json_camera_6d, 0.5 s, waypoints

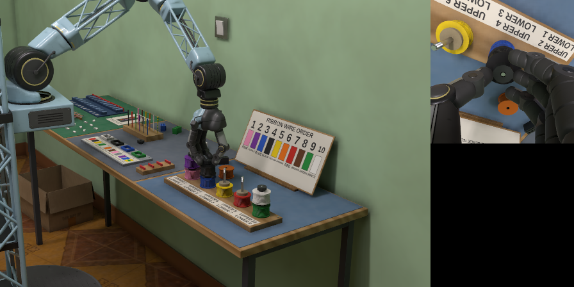R -21 47 2141, -1 95 31, -83 -18 53, 28, tips 0 -25 176, 30 16 177, 0 25 178, -30 16 176. Base. Camera 821, 1 -95 -31
{"arm": {"position": [-0.021, 0.047, 2.141], "rotation": [-0.559, 0.250, -0.790, -0.829, -0.177, 0.531], "gripper": 0.028, "thumb": [0.000, -0.025, 0.176], "index": [0.030, 0.016, 0.177], "middle": [0.000, 0.025, 0.178], "ring": [-0.030, 0.016, 0.176]}, "base": [0.000, 0.000, 0.000]}

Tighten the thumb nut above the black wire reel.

{"arm": {"position": [-0.023, 0.045, 2.140], "rotation": [0.270, 0.299, -0.915, -0.963, 0.074, -0.260], "gripper": 0.043, "thumb": [0.000, -0.032, 0.176], "index": [0.030, 0.029, 0.178], "middle": [0.000, 0.033, 0.178], "ring": [-0.030, 0.029, 0.178]}, "base": [0.000, 0.000, -0.001]}
